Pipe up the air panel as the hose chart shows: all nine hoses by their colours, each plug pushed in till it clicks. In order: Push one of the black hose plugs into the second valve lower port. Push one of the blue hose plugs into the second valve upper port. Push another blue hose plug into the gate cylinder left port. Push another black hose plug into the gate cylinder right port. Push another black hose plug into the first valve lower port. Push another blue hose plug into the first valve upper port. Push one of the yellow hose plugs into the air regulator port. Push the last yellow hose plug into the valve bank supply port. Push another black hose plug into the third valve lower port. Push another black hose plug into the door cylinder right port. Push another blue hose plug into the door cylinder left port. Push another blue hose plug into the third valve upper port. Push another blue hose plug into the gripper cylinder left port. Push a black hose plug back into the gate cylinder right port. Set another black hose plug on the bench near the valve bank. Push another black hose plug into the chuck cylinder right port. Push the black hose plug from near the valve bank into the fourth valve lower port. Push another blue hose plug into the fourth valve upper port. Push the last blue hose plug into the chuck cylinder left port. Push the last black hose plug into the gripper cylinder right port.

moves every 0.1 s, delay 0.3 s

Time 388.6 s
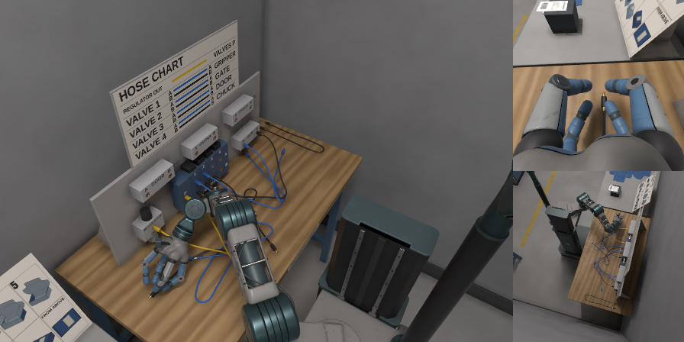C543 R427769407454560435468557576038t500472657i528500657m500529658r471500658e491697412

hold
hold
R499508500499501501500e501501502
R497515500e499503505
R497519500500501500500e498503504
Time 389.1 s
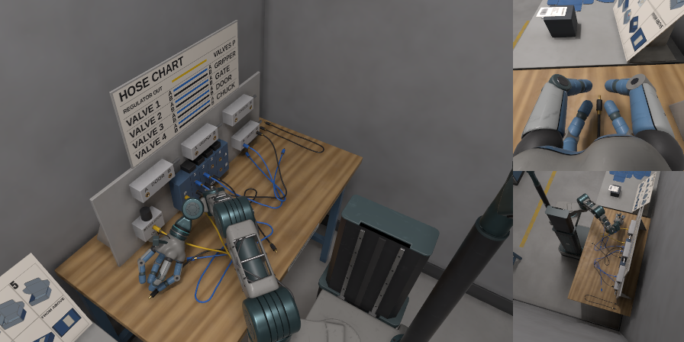C543 R425769407453559435467557575038t500472657i528500657m500529658r471500658e490698414

R498520500e497505505
R499516500500501500500e499504504
R500510501e500504502
R500507500
R500506499
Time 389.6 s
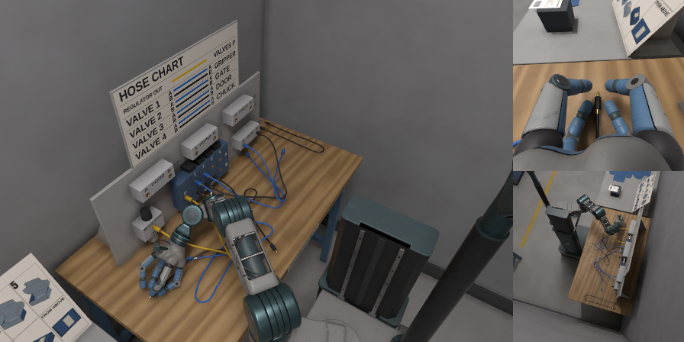C543 R424778407452558435468557575038t500472657i528500657m500529658r471500658e489700417

R500506499
R500506499
hold
Rt500506500i495500500m500498502r502500502
R499505500t500503499i497500499m500500501r500500501
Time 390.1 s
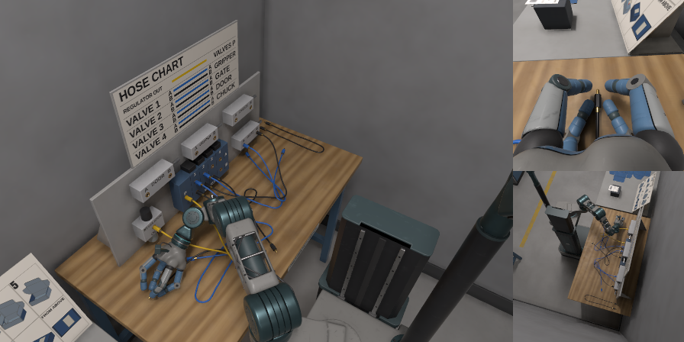C543 R424779407451559435468557576033t500472657i528500657m500524656r476500656e489701417

R499505499t500509496i487500495m500490496r510500496
R499505499t500514493i477500489m500481490r519500490
Rt500520489i468500481m500471481r529500481
Rt500516491m500471481r529500481
R500503499t500509494i486500490
Rt500508495
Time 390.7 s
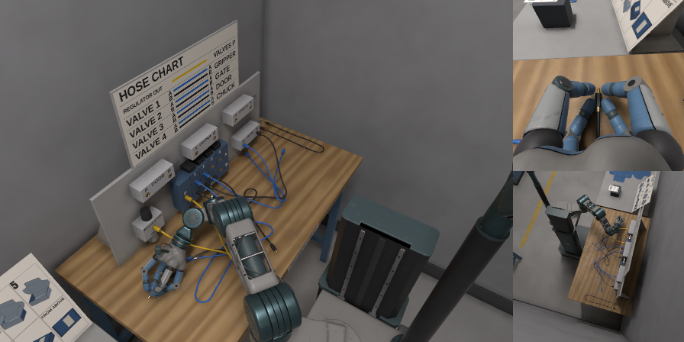C543 R424780407451559435468557576011t500488651i507500649m500518654r482500654e489702417

hold
R499499499
R499495499
R500486499
R501478499
R501477500e503480499
R500480500
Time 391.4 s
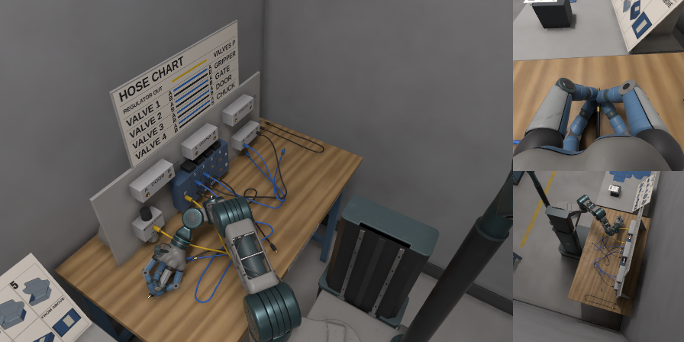C543 R423778407451559435468557576010t500489650i506500648m500518654r482500654e489700416

R500488500
hold
hold
hold
hold
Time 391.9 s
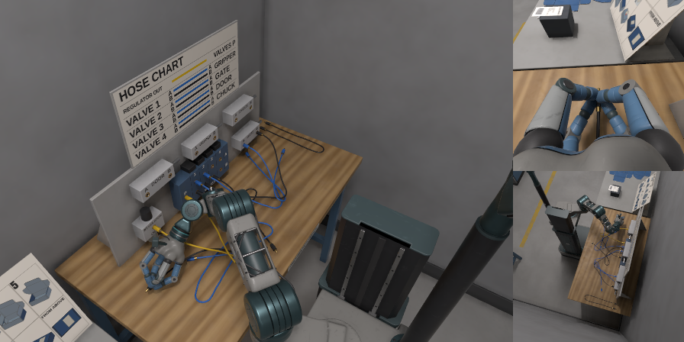C543 R424770407452559435468557576010t500489650i506500648m500518654r482500654e490694416

R500500500
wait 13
R505494501500503500500
R512486503501507500500
R522475506501511499500
R528467508501515499500
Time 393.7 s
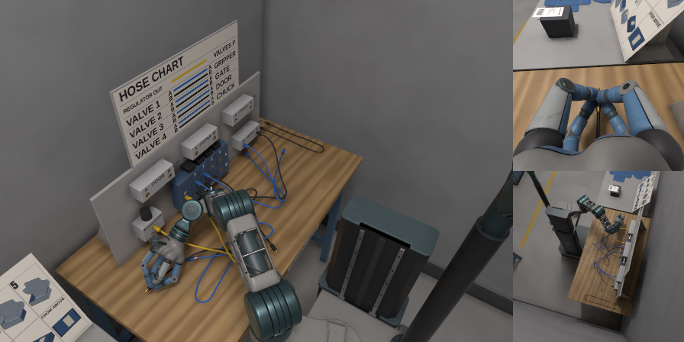C543 R424769407450559436470557576010t500489650i506500648m500518654r482500654e491693415

R530465511500518499500
R529467513500518499500
R526470516500518499500
R523472518500518499500
R522473518500518499500
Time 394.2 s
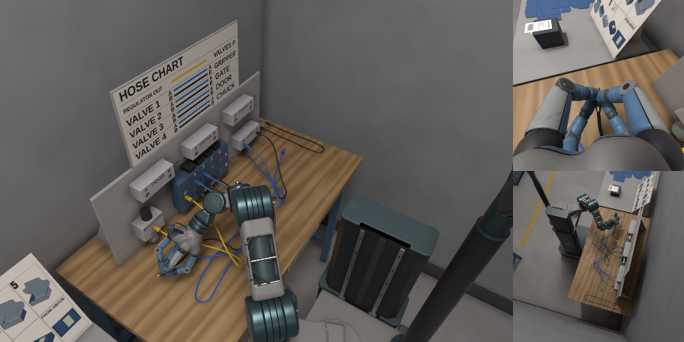C543 R439752413434560456496556582010t500489650i506500648m500518654r482500654e505674402

R522474518500518500500
R521474518500518500500
R520475520500518499500
R516476523500519499500
R512477527500519500500
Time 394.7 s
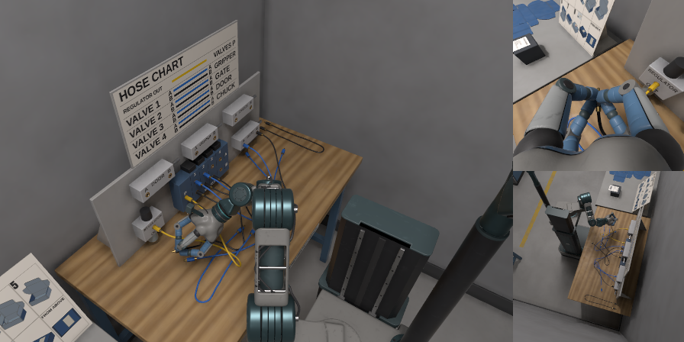C543 R450738423423561478522556580010t500489650i506500648m500518654r482500654e515663389

R508477529500518500500
R507478531500518499500
R506478531500519499500
R505479531500519499500
R502480533501519500500
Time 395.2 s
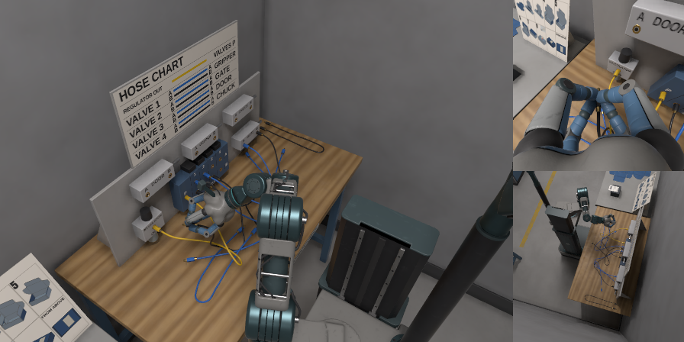C543 R456725440422562508551556565010t500489650i506500648m500518654r482500654e517657379

R497482534501518500500
R486487535500517499500
R477492537500517499500
R473497534500514499500
R473500528501510499500t500510495i486500491m500470481r530500481
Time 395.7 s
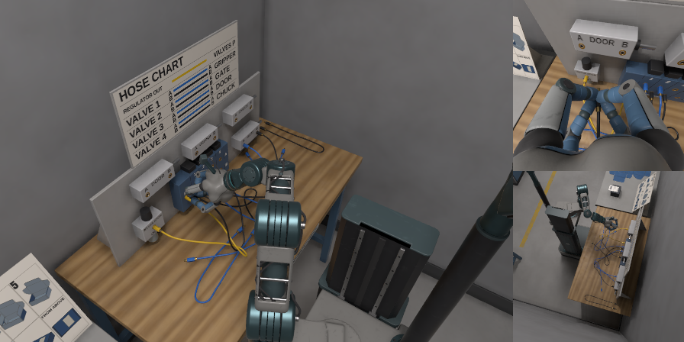C543 R455716457428563531569556547010t500489650i506500648m500518654r482500654e515656375

R478503519
R484504510501502500500
R492503505t500511494i485500490m500470480r530500480
Rm500469480r531500480
R499500500t500512494
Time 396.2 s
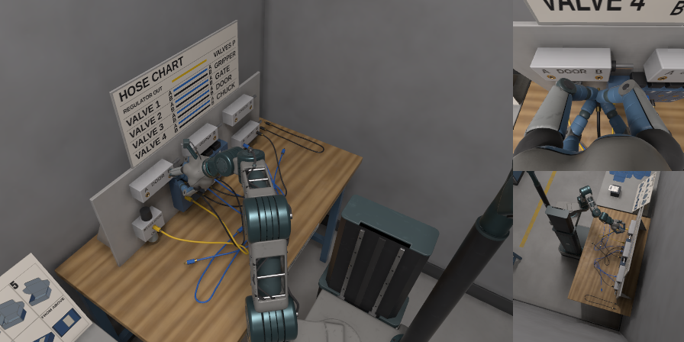C543 R443716471435563541576555536010t500489651i506500648m500517654r483500654e509659380

Ri485500489
Rt500512493i484500489m500469479r531500479
Rt500512493m500468479r532500479
hold
hold
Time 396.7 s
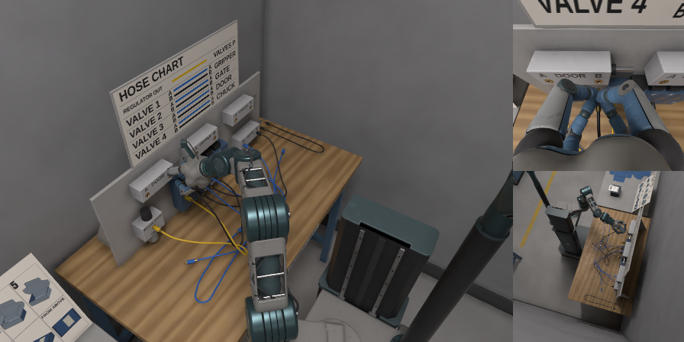C543 R443716471435563542576555536009t500489652i506500649m500517655r483500655e509659381

Rt500513492i483500488
hold
Rr525500482
Rm500468477
hold
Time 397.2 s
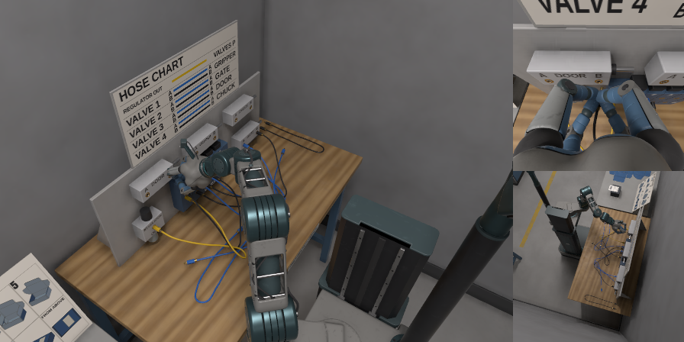C543 R443716471435563542576555536009t500489652i505500649m500517656r490500653e509659381

hold
hold
hold
hold
hold
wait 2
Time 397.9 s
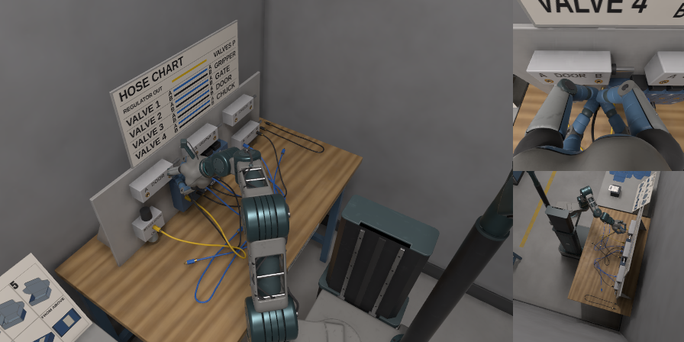C543 R443716471435563542576555536009t500489652i505500649m500517656r490500653e509659381

hold
hold
hold
hold
hold
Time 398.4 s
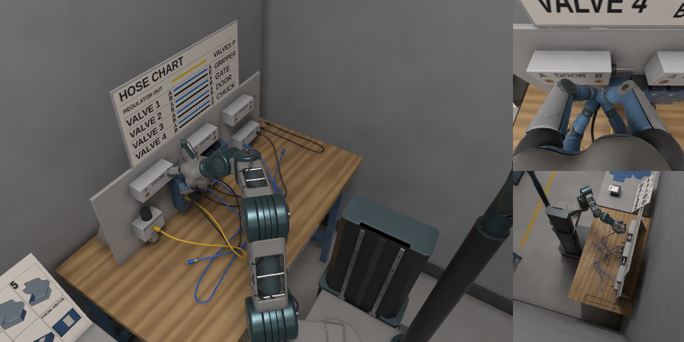C543 R443716471435563542576555536009t500489652i506500649m500517656r490500652e509659381

hold
hold
hold
hold
hold
hold
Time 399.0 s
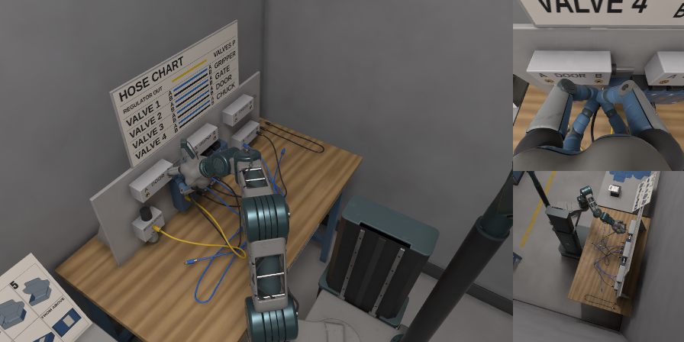C543 R443716471435563542576555536010t500489652i506500649m500518656r490500652e509659381

hold
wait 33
R505504493499496499500
R511508485499491498500
R517511478499486498500
R520514473499483498500
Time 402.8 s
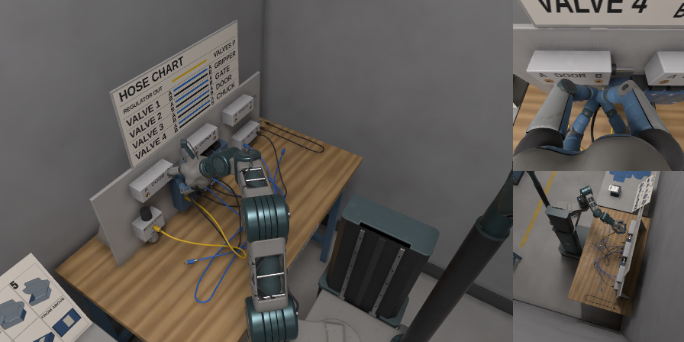C543 R444718469434564538575554538010t500489652i506500649m500518657r490500652e509659381

R516516472499482498500
R511515473499481499500
R506515474499480500500
R504516475499480501500
R504515475499481501500
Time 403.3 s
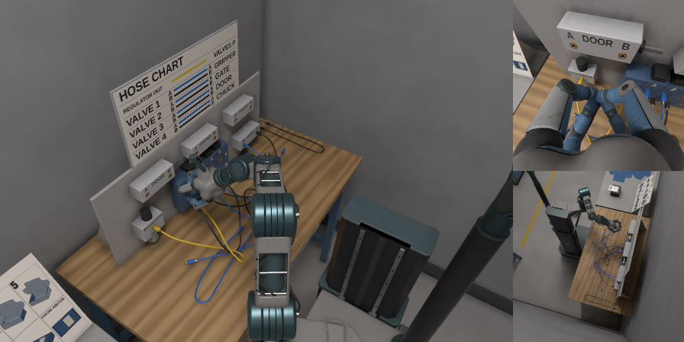C543 R452725454427566516561552560010t500489652i506500649m500518657r491500652e514659383

R504515474499481501500
R504515474499481501500
R503515475499481501500
R503515475500480501500
R504516475500480501500
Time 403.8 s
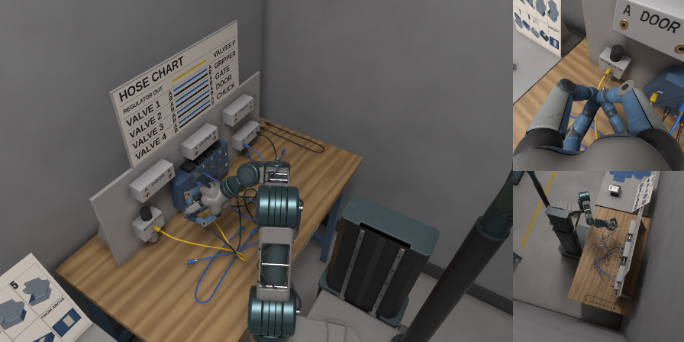C543 R453733440425565490536554576010t500489652i506500649m500518657r491500652e517662392

R507517475499481501500
R509518475499481500500r523500483
R510518476499481500500
R510518476499481501500e500506518
R511518475499481501500e500502518
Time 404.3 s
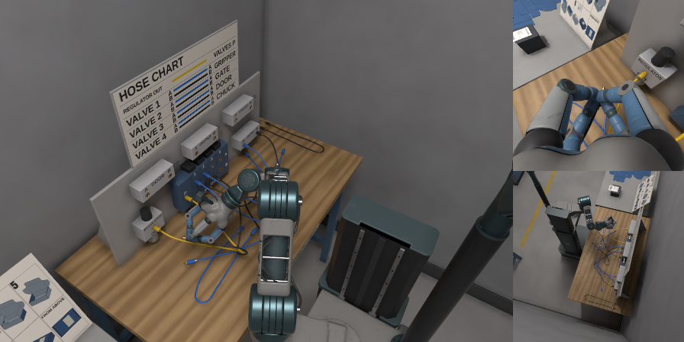C543 R456741427431564466509554584010t500489652i506500649m500518657r491500652e517666400

R511518476499481500500e497504515
R510518475499481500500e494508512
R511518475499481500500
R518518476499481501500
R525519477499481501500
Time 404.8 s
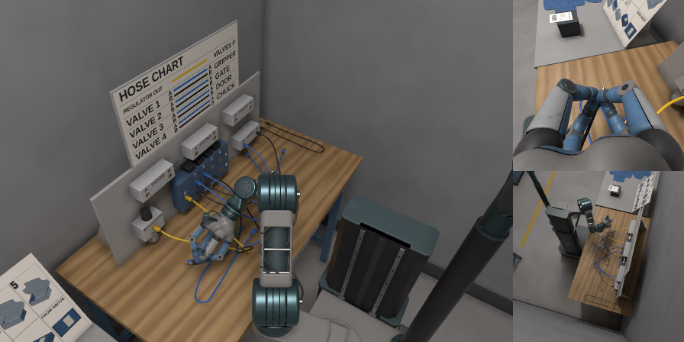C543 R462751413446562443479555581010t500489652i506500649m500518657r491500652e516669408

R531521478499481500500
R535521479499481500500
R537521480498481500500
R537522482499482499500
R536526490500486499500
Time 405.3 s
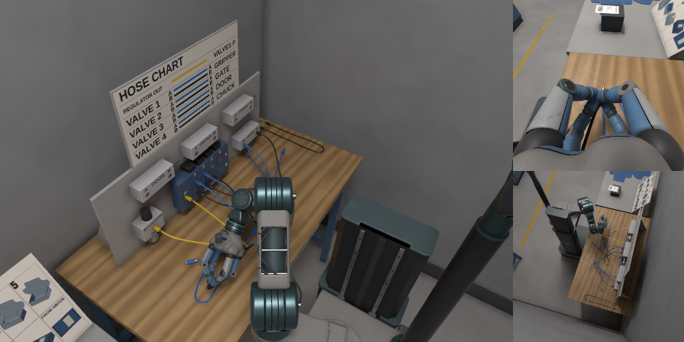C543 R479763399470559425449556565010t500489652i506500649m500518656r491500652e515674410

R532528497500491499500
R522526501500495499500t500514492i482500487m500473480
R510521502i483500488m500474481
R503513501502499498500t500507496i491500494m500483488r514500490
Rt500493502i508500503m500501498r495500500
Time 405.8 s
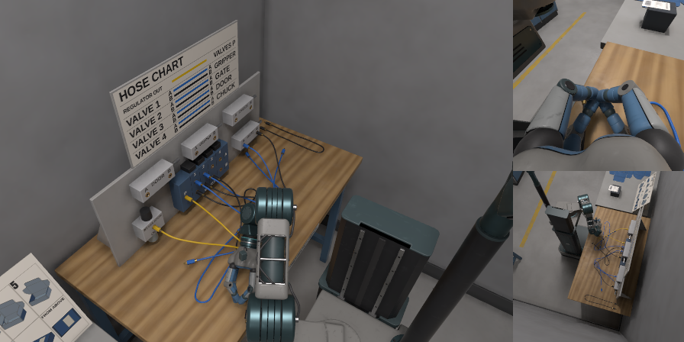C543 R494775395483557420438557554003t500489652i506500649m500511653r491500652e516682408

R500493501t500484505i521500508m500515503r482500505
R500483501t500484505i521500508m500516504r480500506
R500477500r480500506
R500477500r486500503
R500486500r496500501
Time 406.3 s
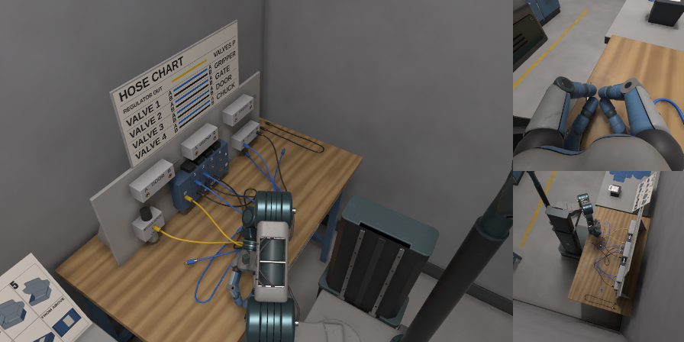C543 R495775395485559421439557554027t500475656i521500655m500522656r478500656e516682407

Rr502500499
R500499500i501500500r504500499
hold
R500500500r502500500
hold
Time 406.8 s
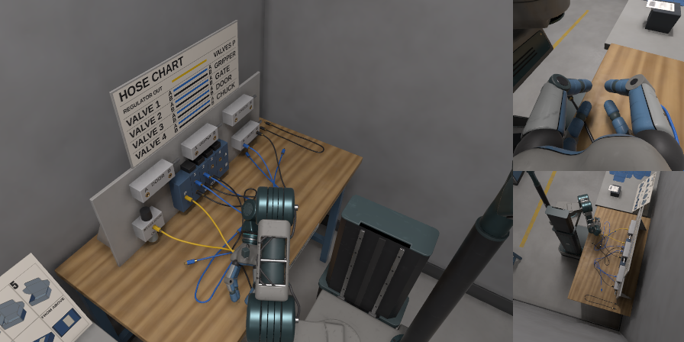C543 R495769395485559421439557554037t500472657i528500658m500528657r470500658e516677405

Rr501500500
hold
hold
hold
hold
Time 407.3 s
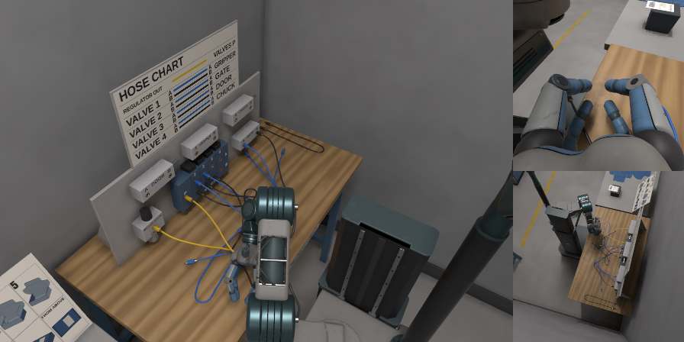C543 R495769395485559421439557554037t500472657i528500657m500528657r471500658e516677405

hold
R500498500502498500500
R500495499504496500500
R504494494507492499500
R509495490510490499500
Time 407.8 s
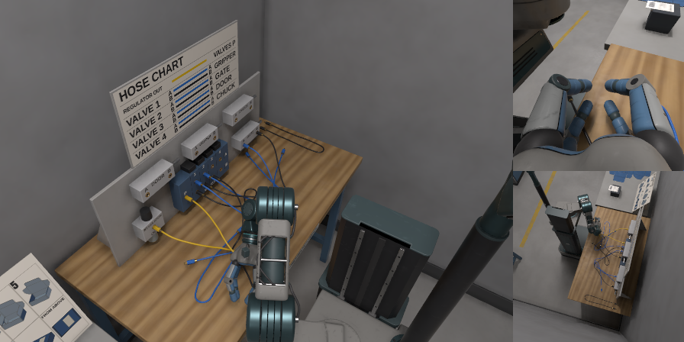C543 R495768395486560421438557554037t500472657i528500657m500528657r471500658e516677405

R516498482512488500500e496494441
R523502476513487500500e501495434
R527504472514487500500e506491435
R527506473514487500500e507485443
R524508476514487500500e505483454
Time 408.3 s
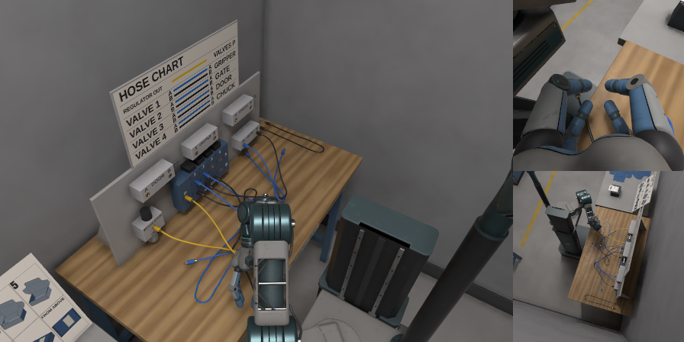C543 R504768387500575434427545551038t500472657i529500657m500528657r471500658e513673381

R521511479514487500500e503482462
R516515484514486500500e500485470
R511517487513487501500e501489476
R507515491510489501500e502494482
R505511494507492501500e501495489
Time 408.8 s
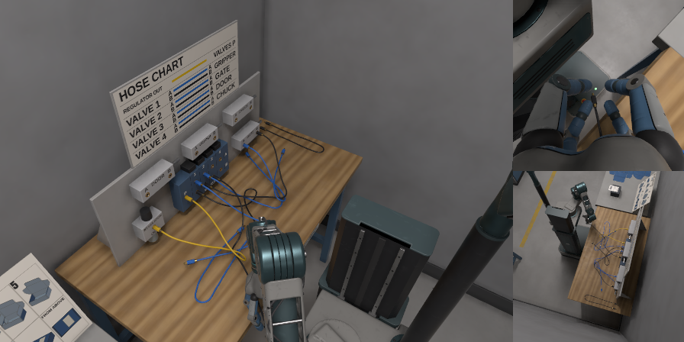C543 R514773377510588453416533544038t500471657i529500657m500528657r471500658e516664358

R503506497504496501500e499496495
Re498497499
hold
hold
hold
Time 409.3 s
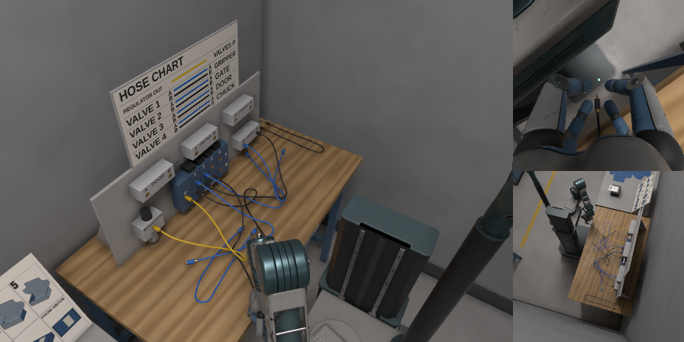C543 R517779374513593465411526537038t500471657i529500657m500528657r471500658e517662353

R501504502500497503500
R503508504499494508500e502500512
R504510506498492512500e504500518
R504512507498490513500e505502521
R505513507498489514500e507504524
R505513507498490514500e508505526
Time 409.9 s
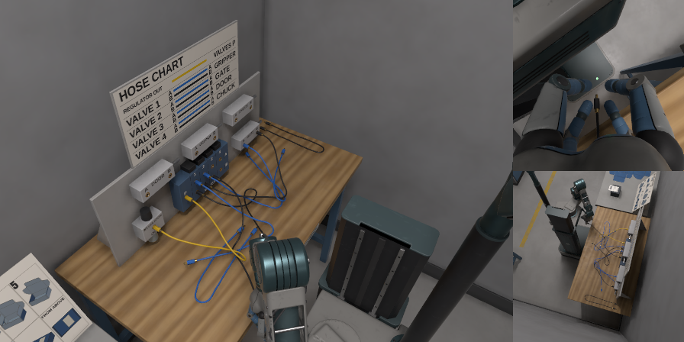C543 R517781375508593464407520532038t500471657i529500657m500528657r471500658e517662357

R503512507499492511500e507506523
R499511506499495508500e505505519
R496511505500497504500e501506517
R494510505e497505514
R493509504
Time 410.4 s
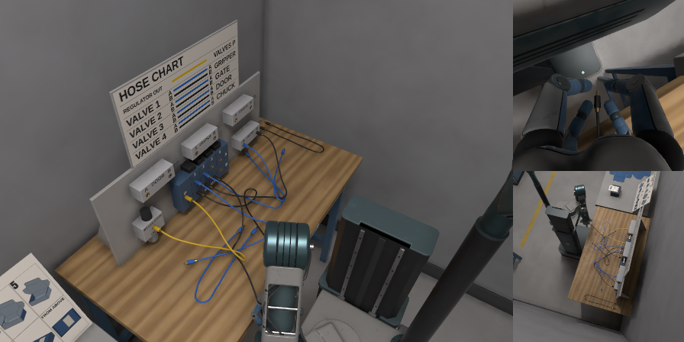C543 R519788379492592461401497514038t500471657i529500657m500528657r471500658e521665370

R494507503
hold
R498504502m500505501
Rm500506502
Rt500506500i494500500m500500502r506500500
